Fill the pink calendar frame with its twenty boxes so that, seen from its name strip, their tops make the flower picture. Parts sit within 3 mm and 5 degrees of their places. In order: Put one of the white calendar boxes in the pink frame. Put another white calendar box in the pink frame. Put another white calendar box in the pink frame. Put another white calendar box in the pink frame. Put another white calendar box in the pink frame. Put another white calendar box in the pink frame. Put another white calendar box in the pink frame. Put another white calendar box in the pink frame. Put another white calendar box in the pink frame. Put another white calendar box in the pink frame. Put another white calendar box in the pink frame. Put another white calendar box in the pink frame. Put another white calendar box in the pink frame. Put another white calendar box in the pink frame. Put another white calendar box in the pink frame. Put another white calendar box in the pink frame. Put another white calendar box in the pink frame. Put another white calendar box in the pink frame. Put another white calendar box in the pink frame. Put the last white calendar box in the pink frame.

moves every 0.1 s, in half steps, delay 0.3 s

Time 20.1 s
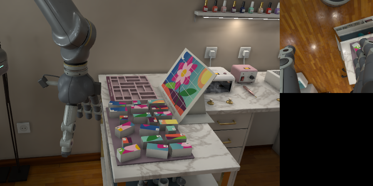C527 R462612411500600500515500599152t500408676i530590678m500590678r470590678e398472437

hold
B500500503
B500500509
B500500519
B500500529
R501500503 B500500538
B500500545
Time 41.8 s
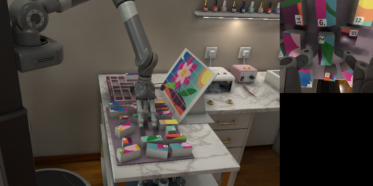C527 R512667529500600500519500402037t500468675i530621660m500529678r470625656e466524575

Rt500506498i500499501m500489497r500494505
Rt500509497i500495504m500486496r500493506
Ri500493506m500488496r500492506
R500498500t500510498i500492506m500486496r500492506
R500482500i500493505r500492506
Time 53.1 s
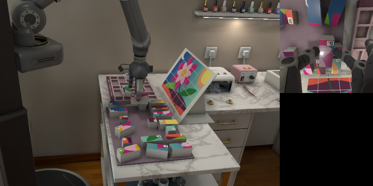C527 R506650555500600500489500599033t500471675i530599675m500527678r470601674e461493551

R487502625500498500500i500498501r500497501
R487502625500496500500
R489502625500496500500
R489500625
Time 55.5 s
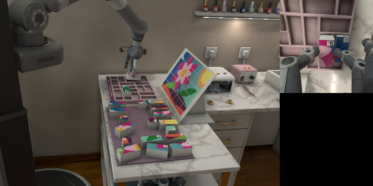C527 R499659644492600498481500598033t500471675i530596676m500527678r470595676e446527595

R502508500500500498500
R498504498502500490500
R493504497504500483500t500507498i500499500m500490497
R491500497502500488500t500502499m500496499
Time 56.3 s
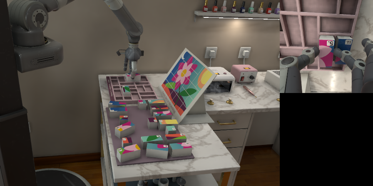C527 R498662643501600501481499598034t500470676i530595676m500528678r470595676e442525597

Ri500502499m500502500r500502499
Ri500515492r500515492
Rt500499500i500517490r500520489
Ri500515490m500501500r500522486
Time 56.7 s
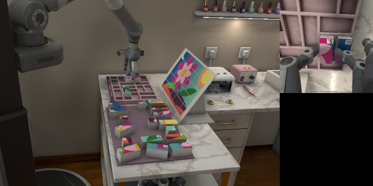C527 R498662643501600501481499598040t500467676i530596676m500531678r470595676e442525597

Ri500510493r500516489
Ri500512490r500510492
Ri500510492r500506495
R500498500r500503497
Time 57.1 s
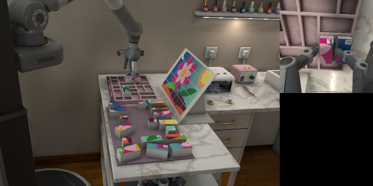C527 R498662643500600501481499598042t500466676i530614666m500532678r470618663e442525597

R500490500i500503497r500502498
R500478498t500495500i500505496m500504500
R498464488498504498500t500487500m500513500
R498458474498512500500t500479500m500521500
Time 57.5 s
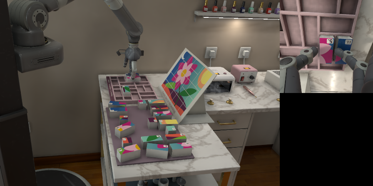C527 R498661643500600501481499598042t500466676i530620661m500532678r470623658e442524596

R493468451500522500500t500479500i500505496m500520500
R491482425500532500500m500514500
R487494403500542502500i500502498
R485498387500550502500
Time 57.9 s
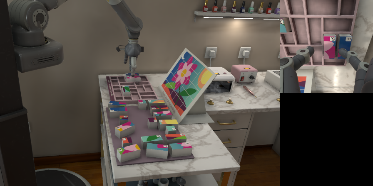C527 R497654637501600500490500600076t500450676i530623659m500549678r470624657e440516594

R486500379498552500500e496458474
R486500379498552500500e498464474
R482502381498550502500e507466467
R484500379498550502500e514468461
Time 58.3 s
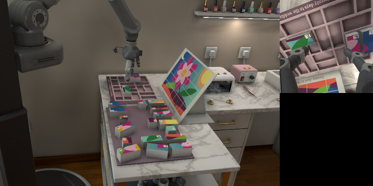C527 R494653613501600500526499597090t500442676i530625657m500556678r470624657e440505587

R486500379500552502500e518470459
R484500379500552500500e524474456
R484502379498552500500e529476451
R484500381498550502500e532480447
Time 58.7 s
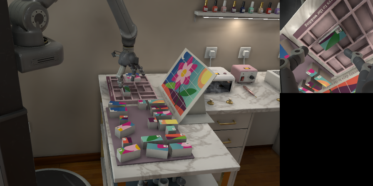C527 R490653583501600501566499575090t500442676i530625657m500556678r470624657e443497578

R484500379498550502500
R484502381498550500500
R484506397500544500500
R487510415500536500500
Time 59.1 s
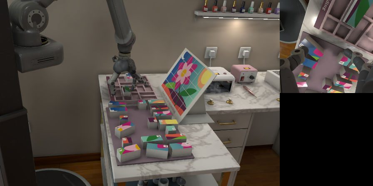C527 R487653560500600500588500548090t500442676i530625657m500556678r470624657e450492566

R491516439498526502500
R495520464498514502500
R498516486500506500500
R499506496
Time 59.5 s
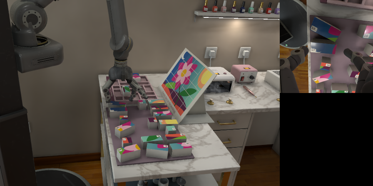C527 R484655541500600500598500522090t500442676i530625657m500556678r470624657e458491552

hold
hold
hold
hold
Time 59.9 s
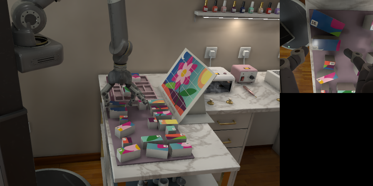C527 R484657539500600500598500519090t500442676i530625657m500556678r470624657e461492549

R498520502
R499540504
R500540502
R500530500
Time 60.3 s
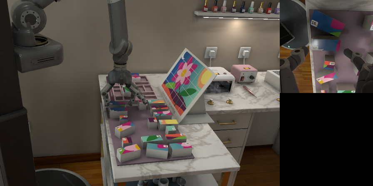C527 R483659539500600500598500519090t500442676i530625657m500556678r470624657e463494548

R498518500
R500510500t500505500m500496500
Rm500495500
Rt500505500
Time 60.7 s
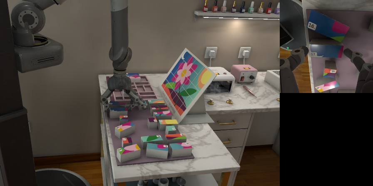C527 R483666540500600500598500519090t500442676i530625657m500556678r470624657e469499542

Rt500501500m500499500
Rt500504500i500497502m500493499r500498502
R500500500t500508500i500493506m500487499r500493506
Rt500510499i500493506m500484498
Rt500510499i500492506m500486499r500492506
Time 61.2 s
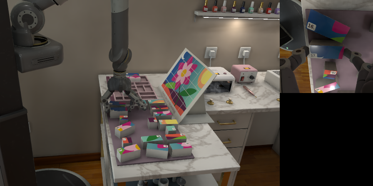C527 R483667540500600500598500519084t500445676i530625657m500553678r470624657e470499541

R500496500t500512499i500492506m500484498r500492506
R500482500t500510500i500492506m500486499r500492506
R500464500i500492505m500487499r500492505
R498448500t500508499i500492505m500488499r500492505
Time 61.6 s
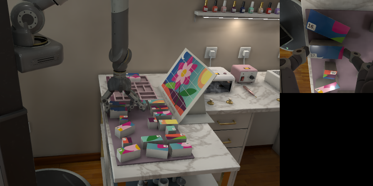C527 R483667540500600500598500519080t500447676i530616664m500551678r470616664e470499541

R501440504i500492505m500489499r500492505e438460558
R504452512500504500500t500507499i500492505r500492505
R508470527498510500500t500507500i500492505r500492504
R515484548498520500500i500494503m500490500r500495502
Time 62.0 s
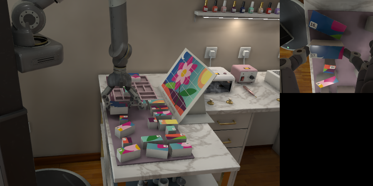C527 R483657540500600501598500519080t500447676i530607670m500551678r470607670e459491550

R523492573500528500500r500497501
R527498595500536500500r500496501
R531500609500542500500t500508500i500498501m500488499
R534500616500546500500i500498501m500486498
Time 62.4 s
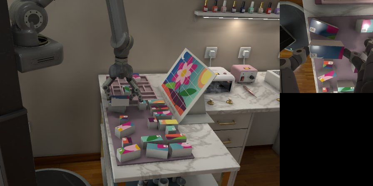C527 R487651550500600500600500504081t500447676i530598675m500551678r470598675e450491564

R536502616500546500500t500509499
R536502616500546500500m500485498
R534502616502546500500t500510499i500499500m500484498e456558567
R534500616502546500500t500510499m500483498
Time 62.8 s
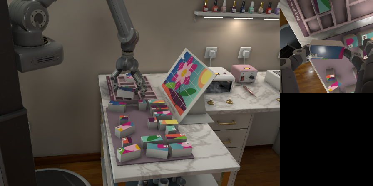C527 R493651572500600500597500475080t500447676i530596676m500551678r470594676e439501585

R534500616502546498500i500499500
R534502616502546498500
R534502616502546500500
R536502616502546500500
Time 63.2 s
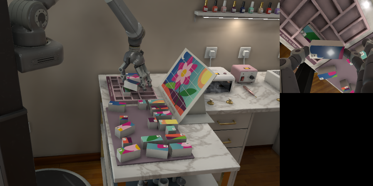C527 R501651597499600500582500442080t500448676i530595676m500551678r470594676e430514598

R535502614502544500500
R534502614502544500500
R533500612502544500500e518580511
R531504598502540498500e525580506
